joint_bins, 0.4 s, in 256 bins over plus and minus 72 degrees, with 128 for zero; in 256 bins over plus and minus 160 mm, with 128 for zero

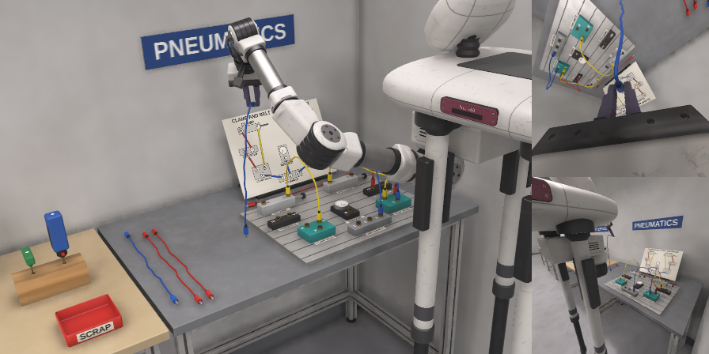R joints -86 108 54 78 62 107 26, 645 301 464, 34 -25 -91, 58 81 -1, 14. Torso joints 677. Base. Camera -708 1072 892, 79 -47 -39, -53 -85 -6

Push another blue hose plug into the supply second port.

142 129 132 104 131 136 156 1 128 128 128 128
